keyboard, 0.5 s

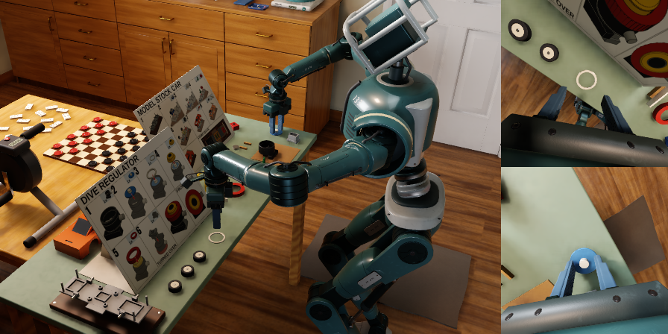R 109 1071 1934, 0 100 0, 72 0 70, 34. L -88 1005 1290, 1 100 0, 1 0 100, 62. Base. Camera 1090, 0 54 84, 100 -1 0

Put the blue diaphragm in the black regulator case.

R> f4 x25
